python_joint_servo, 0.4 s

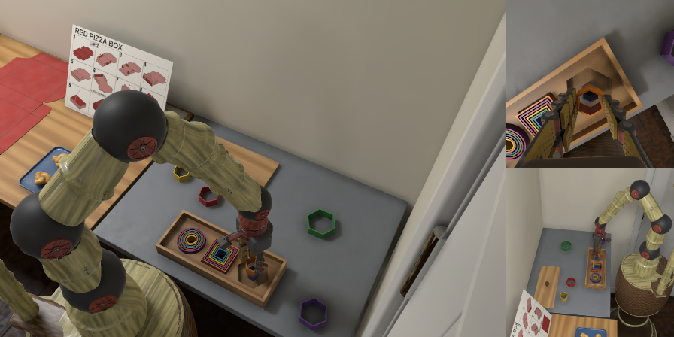R joints 41 -5 44 115 0 26 -2, 312 -246 87, 0 0 -100, -63 -78 0, 39. Torso joints 266. Base. Camera -272 -452 1253, 59 21 -78, 34 -94 0
arm.servo_j([0.717, -0.090, 0.765, 2.010, -0.006, 0.454, -0.030])
arm.gripper.move(0.039)
torso.move(0.266)
base.move(0.000, 0.000, 0.000)

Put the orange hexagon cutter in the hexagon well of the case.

arm.servo_j([0.717, -0.075, 0.777, 2.004, -0.006, 0.435, -0.029])
arm.gripper.move(0.034)
